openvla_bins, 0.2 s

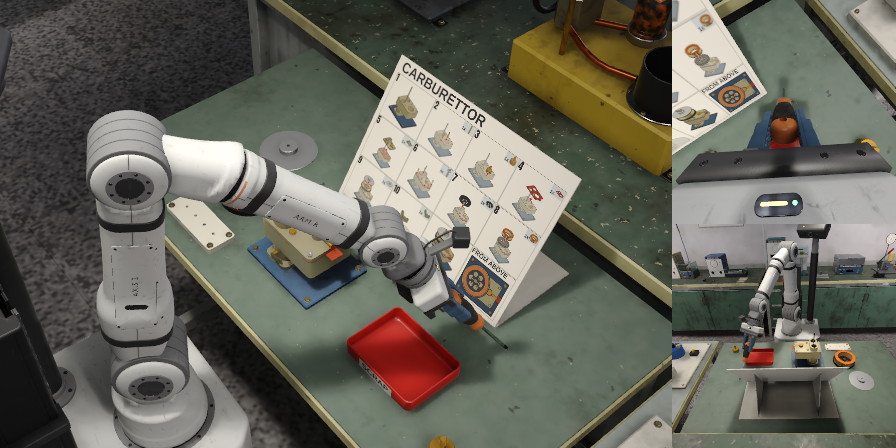R 191 125 1450, 58 48 66, 17 72 -67, 31. Base. Camera 1292, 0 -68 -73

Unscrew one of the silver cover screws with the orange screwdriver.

127 123 122 128 128 128 0 128 128 128
